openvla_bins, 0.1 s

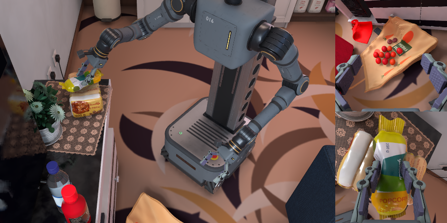R -367 -148 1421, -60 64 48, -51 -77 39, 41. L 169 260 1383, -68 72 13, -37 -49 79, 106. Camera 1682, 3 -68 -74

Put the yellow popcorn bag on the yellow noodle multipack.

128 129 129 128 128 128 94 128 128 128 128 128 128 255
